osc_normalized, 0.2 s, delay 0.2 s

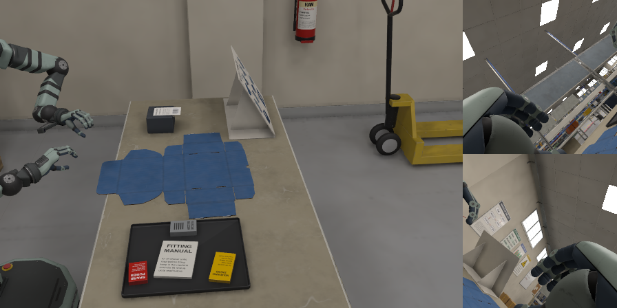R 413 -176 154, 60 60 -53, 43 31 84, 35, tips 12 15 104, 18 63 105, 3 63 105, -10 64 102. L 426 35 154, 67 -52 -53, -46 28 -84, 35, tips 13 -16 105, 18 -63 105, 4 -63 106, -10 -64 102. Base. Camera 862 -1592 975, 5 86 -50, 100 -7 -1

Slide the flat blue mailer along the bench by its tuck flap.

[0.020, 0.122, -0.245, 0.060, -0.107, 0.061, 0.13, 0.000, 0.000, 0.000, 0.000, 0.000, 0.000, 0.000, 0.000, 0.000, 0.000, 0.000, 0.000, -0.033, -0.020, -0.255, -0.038, -0.102, -0.071, 0.14, 0.000, 0.000, 0.000, 0.000, 0.000, 0.000, 0.000, 0.000, 0.000, 0.000, 0.000, 0.000, 0.000, 0.000, 0.000]
